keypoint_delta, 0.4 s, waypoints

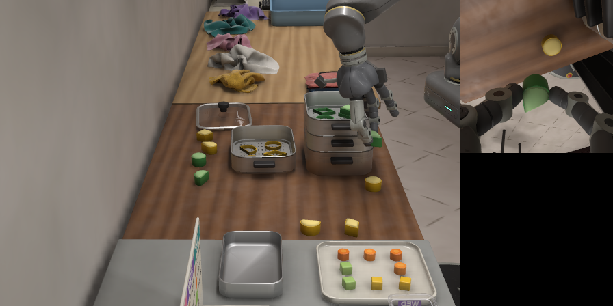R 314 616 1585, 25 97 1, 44 -13 89, 28, tips 0 -27 176, 30 104 171, 0 24 178, -30 105 172. Base. Camera 788, -1 39 92, 100 2 0

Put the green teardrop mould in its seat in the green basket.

R490466621501498505509498462t500505499i500500500m500493498r500500500
